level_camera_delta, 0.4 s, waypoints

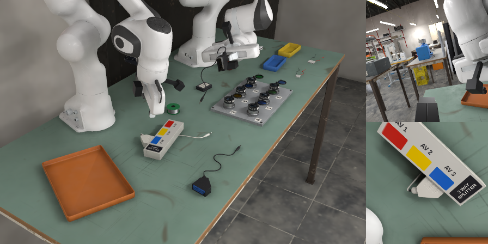R -109 621 1114, -16 97 16, 31 21 -93, 79. L 140 522 1248, -42 -10 -90, -89 25 38, 20. Camera 1659, 0 53 85, 100 0 0

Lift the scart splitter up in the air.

R510550479481440496500 L528500511503501555480
